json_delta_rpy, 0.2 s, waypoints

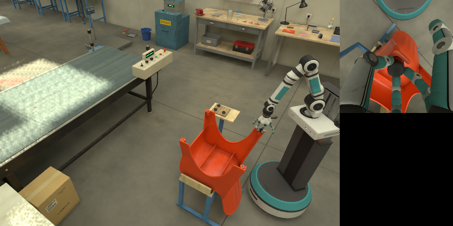R 370 -102 491, 0 0 -100, 85 53 0, 28, tips 0 -21 146, 89 -29 145, 13 18 146, -14 19 146, -89 -29 145. Base. Camera 1503 1125 1840, -20 -76 -62, -97 25 0

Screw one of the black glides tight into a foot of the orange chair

{"arm": {"position": {"x": 0.5, "y": -0.2, "z": -1.5}, "rotation": {"roll": -0.1, "pitch": 0.0, "yaw": -26.5}, "grip": 0.09, "thumb": {"thumb_x": 0.0, "thumb_y": 12.2, "thumb_z": -6.3}, "index": {"index_x": -0.1, "index_y": 0.1, "index_z": 0.0}, "middle": {"middle_x": -7.9, "middle_y": -9.1, "middle_z": -5.8}, "ring": {"ring_x": 7.3, "ring_y": -10.6, "ring_z": -5.6}, "little": {"little_x": -0.6, "little_y": -0.2, "little_z": -0.2}}, "base": {"forward": 0.0, "left": 0.2, "turn_left": 0.0}}
